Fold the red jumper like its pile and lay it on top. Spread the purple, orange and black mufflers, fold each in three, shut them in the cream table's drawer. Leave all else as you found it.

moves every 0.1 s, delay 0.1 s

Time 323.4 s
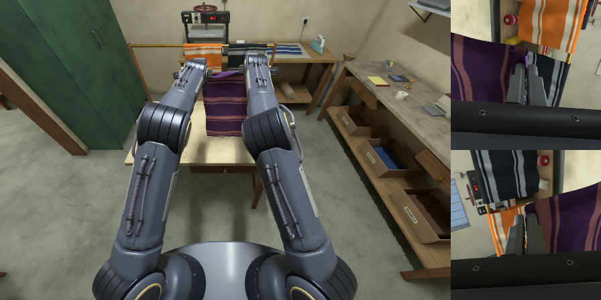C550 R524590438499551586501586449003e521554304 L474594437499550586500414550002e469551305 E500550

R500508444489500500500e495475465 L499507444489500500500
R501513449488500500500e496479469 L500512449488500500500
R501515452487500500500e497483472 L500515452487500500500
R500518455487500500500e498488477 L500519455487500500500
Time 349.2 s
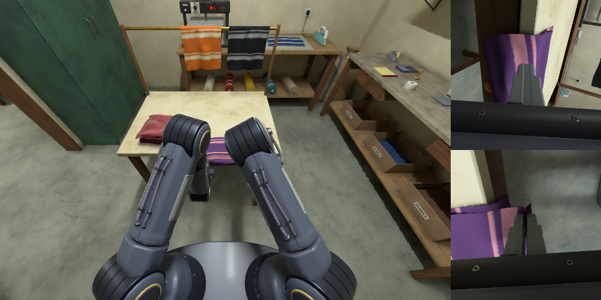C550 R525677382500599514501514401003e513569314 L475670377499546589499411546000e474563316 E500550

L499486518482500500500
L499488521482500501500
L499491523482500500500
L500494524482500500500
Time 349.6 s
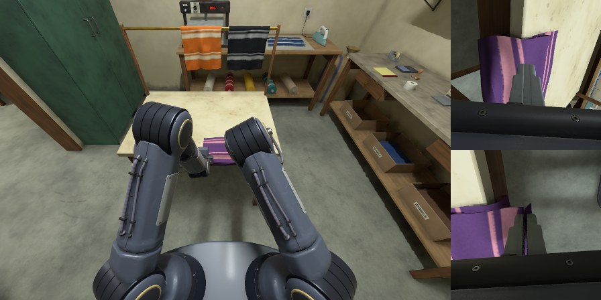C550 R525677382500599514501514401003e513569314 L475665385499567574499426567000e471554309 E500550

L499499525482500500500
L500504529483500500500
L499511532484500500500
L499517529485500500500e513538524
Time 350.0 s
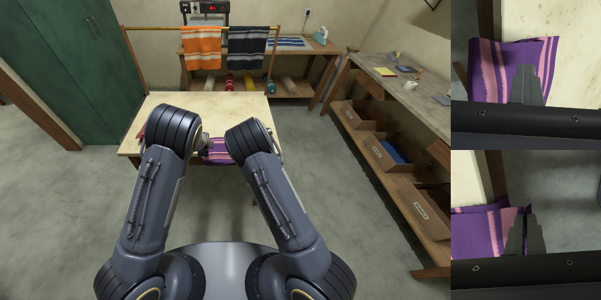C550 R525677382500599514501514401003e513569314 L474665398500584555499445584000e478561313 E500550

R500499498501500500513 L498520522488500500500
R500499496503500500500 L500519512494500500500
R499497494504500500525 L500514504
R499494492505500500500 L500506500
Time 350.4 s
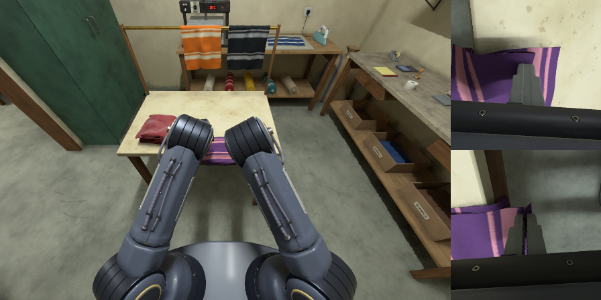C550 R525677381500599517501517401009e513567312 L474673406500591542499458591000e480572319 E500550

R500489493505500500508 L500502499
R500483498505500500500
R500478503506500500492
R500476508507500500500
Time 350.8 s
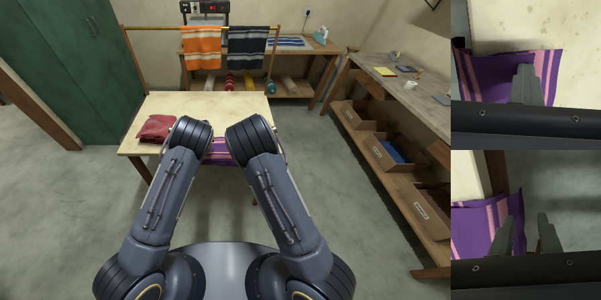C550 R524672379500597524501524403020e514561308 L474673406500590543499457590000e480572320 E500550

R500480513508500500493
R501490520507500500500
R500497526506500500495e499510510
R500501532505500500500e498516515
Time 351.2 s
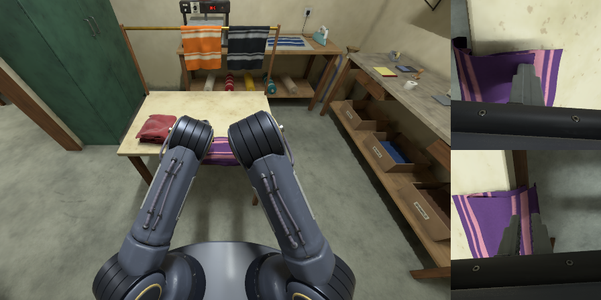C550 R524665387499594534501534406007e515560308 L474673407500590543499457590000e480572320 E500550

R500502534506500500494e500518516
R501503534506500500500
R500506530505500500500
R500513527
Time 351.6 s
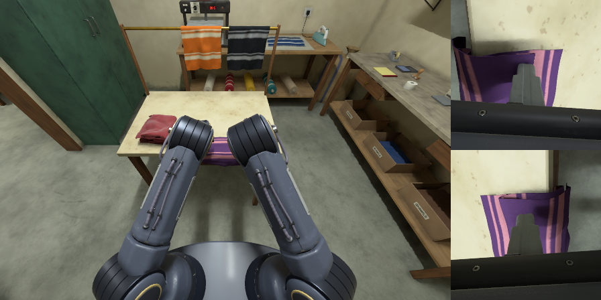C550 R524667401499591541501541409000e515568315 L474674407500590543499457590000e480572320 E500550

R500517519
R500516510
R500511503
hold
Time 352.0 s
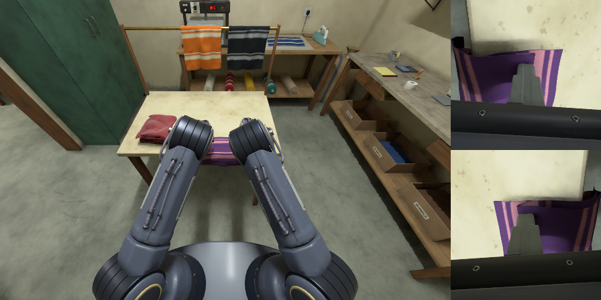C550 R524674408500591542501542409000e516575320 L474674406500590543499457590000e480572320 E500550

hold
R500502499
hold
hold
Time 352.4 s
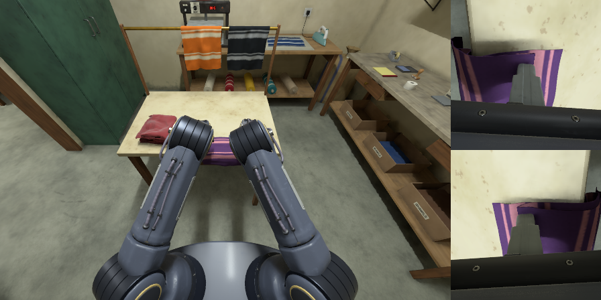C550 R524674408499590543501543410000e516575320 L474674407500590543499457590000e480572320 E500550

hold
hold
hold
hold
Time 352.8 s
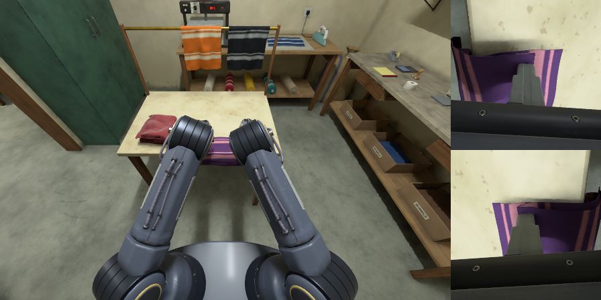C550 R524674408500590543501543410000e516575320 L474674407500590543499457590000e480572320 E500550

hold
hold
hold
hold
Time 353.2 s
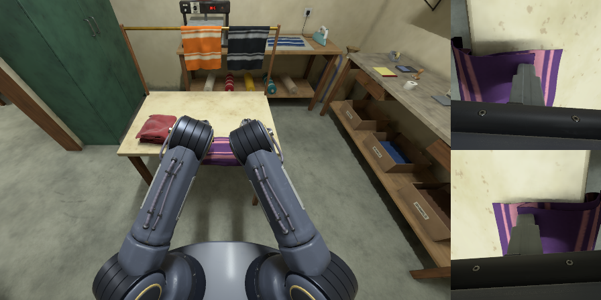C550 R524674408500590543501543410000e516575320 L474674407500590543499457590000e480572320 E500550

hold
hold
hold
hold
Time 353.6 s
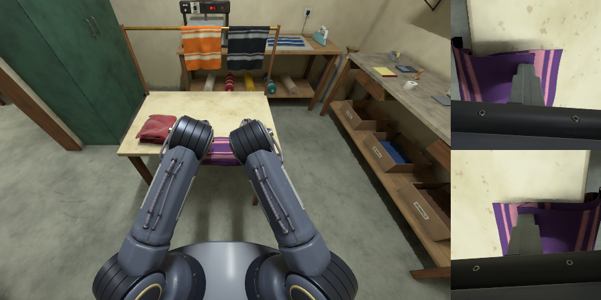C550 R524674408500590543501543410000e516575320 L474674407500590543499457590000e480572320 E500550

hold
hold
hold
hold
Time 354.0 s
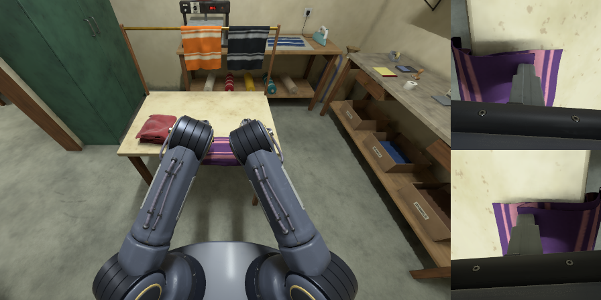C550 R524674408500590543501543410000e516575320 L474674407500590543499457590000e480572320 E500550

R500502502 L500502502
R500502506 L500502506
R500502511501500500500 L500502511501500500500
R500502514 L500502514
R501502515501500500500 L500502515501500500500
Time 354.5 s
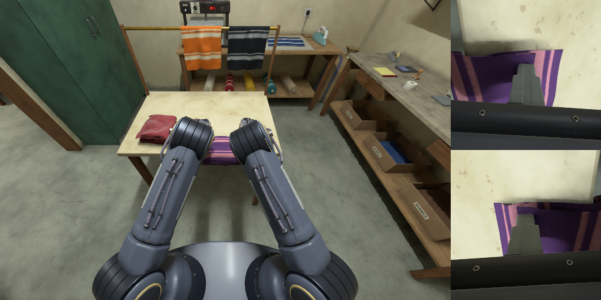C550 R524674412500590543501543410000e516578322 L474674410500590543499457590000e479575322 E500550

R501502515501500500500 L500502516501500500500
R500502514501500500500 L500502515502500500500
R500502515501500500500e501516507 L499502515
R500502515501500500500e502517508 L499502515
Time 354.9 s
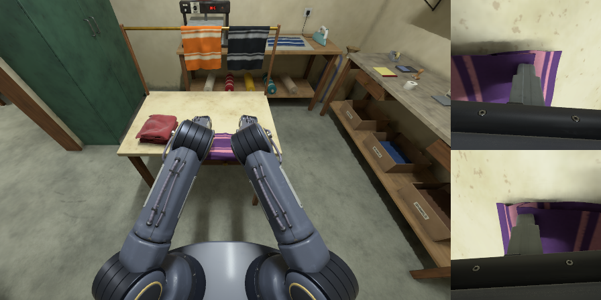C550 R524674418500590545501545410000e517583325 L474674417500589545499455589000e478580325 E500550

R500502515502500500500e504516508 L499503516501500500500
R501502515e506516508 L500503516502500500500
R501502514e505517507 L500502514
R501502512501500500500 L500503512
